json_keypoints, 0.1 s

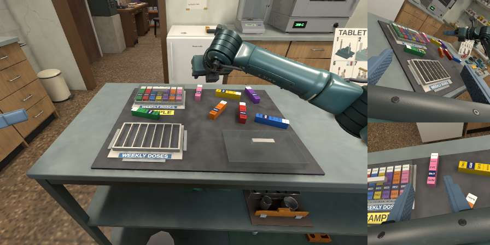R 657 -146 950, 78 0 -62, -1 -100 -1, 48. L 450 312 967, 62 -78 -7, -70 -60 39, 110. Base. Camera 115 -10 1184, 77 -9 -63, -12 -99 0
{"right": {"points": [562.5, -145.7, 1024.0, 657.1, -112.5, 949.9, 656.3, -180.0, 949.3]}, "left": {"points": [375.1, 405.5, 975.3, 404.3, 273.3, 992.1, 495.5, 350.8, 941.4]}, "base": [0.0, 0.0, 0.000]}

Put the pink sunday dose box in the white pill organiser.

{"right": {"points": [608.2, -132.8, 995.8, 704.9, -112.6, 919.8, 695.3, -179.4, 919.8]}, "left": {"points": [375.2, 405.7, 975.1, 404.3, 273.5, 992.1, 495.5, 350.9, 941.4]}, "base": [-0.2, 0.2, 0.000]}
